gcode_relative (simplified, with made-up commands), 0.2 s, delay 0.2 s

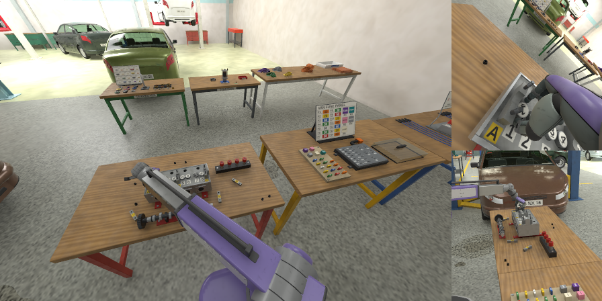R 704 447 133, -8 -1 -100, 100 -1 -8, 19, tips 17 19 122, 15 73 123, 7 33 73, -8 28 68, -17 31 59. Base. Camera 38 152 905, 72 -18 -66, -25 -97 0

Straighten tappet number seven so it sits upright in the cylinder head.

G91 G1 X0.6 Y-14.2 Z33.4 A-1.6 B-0.1 C-3.5 S24.0
M100 (middle) 0.0 1.2 3.1
M100 (ring) 0.2 1.0 3.4
M100 (little) 0.0 0.1 1.8
